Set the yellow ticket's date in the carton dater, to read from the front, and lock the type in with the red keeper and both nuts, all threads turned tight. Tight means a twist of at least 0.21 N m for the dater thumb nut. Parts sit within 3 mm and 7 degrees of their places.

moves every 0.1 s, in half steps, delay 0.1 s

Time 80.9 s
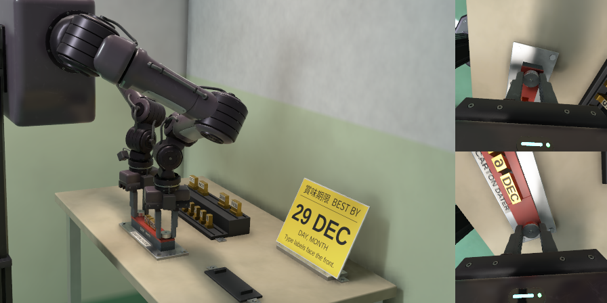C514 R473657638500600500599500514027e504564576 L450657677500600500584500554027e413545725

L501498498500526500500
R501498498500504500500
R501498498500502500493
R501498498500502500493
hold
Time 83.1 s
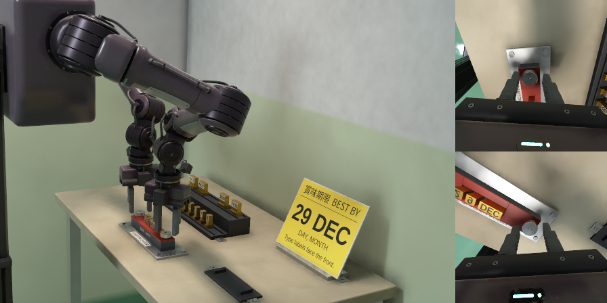C514 R473652638500600500591500460040e506561577 L451653678500600500593500536040e414541726

R548434473e531420475 L502436553
R559436469e526430459 L505436561
R563442470e519436454 L506438562
R558454471e513442462 L504448554
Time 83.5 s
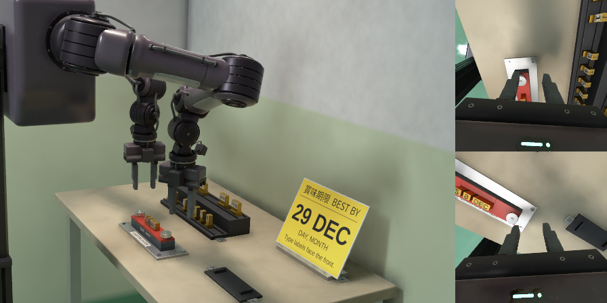C514 R484638633500600500591500460040e512544572 L452639691500600500593499536040e405531731

R546464476e508458468 L503458542
R523478485e503476486 L501476523
Re500494500
hold
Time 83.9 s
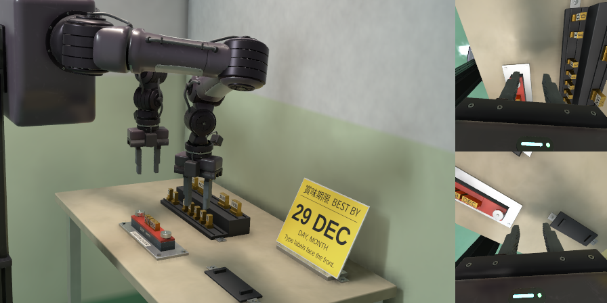C514 R492632629500600500591500460040e514535565 L453632698500600500593500536040e398526732

hold
hold
hold
hold
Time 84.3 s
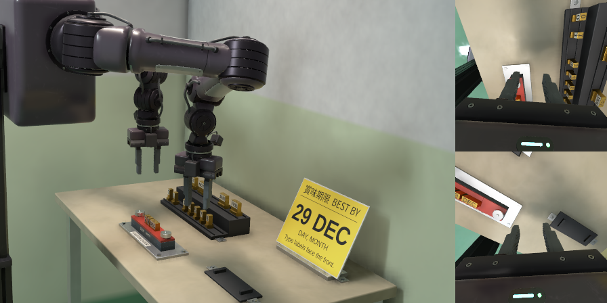C514 R492632629500600500591500459040e514535565 L453632698500600500593500536040e398526732

hold
hold
hold
hold
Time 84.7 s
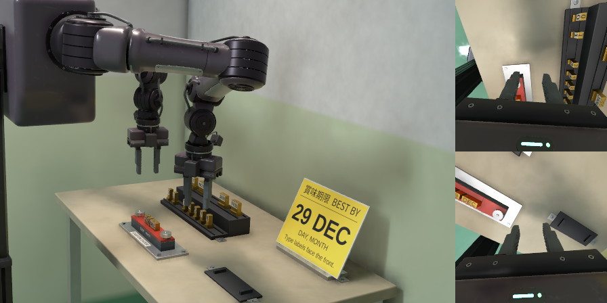C514 R492632629500600500591500460040e514535565 L453632698500600500593500536040e398526732

hold
L498498499
done
